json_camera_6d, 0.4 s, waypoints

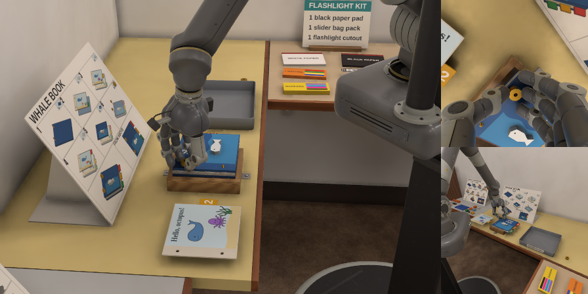R -84 28 1358, -8 78 62, -58 -55 60, 17, tips 0 -20 175, 30 15 177, 0 21 179, -30 14 177. Base. Camera 804, -1 -85 -52
{"arm": {"position": [-0.084, 0.028, 1.358], "rotation": [-0.811, 0.313, -0.494, -0.579, -0.547, 0.605], "gripper": 0.017, "thumb": [0.000, -0.020, 0.175], "index": [0.030, 0.015, 0.177], "middle": [0.000, 0.021, 0.179], "ring": [-0.030, 0.014, 0.177]}, "base": [0.000, 0.000, 0.000]}

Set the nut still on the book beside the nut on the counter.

{"arm": {"position": [-0.083, 0.021, 1.355], "rotation": [-0.811, 0.314, -0.493, -0.579, -0.547, 0.605], "gripper": 0.002, "thumb": [0.000, -0.014, 0.173], "index": [0.030, 0.014, 0.177], "middle": [0.000, 0.013, 0.176], "ring": [-0.030, 0.014, 0.177]}, "base": [0.000, 0.000, 0.000]}
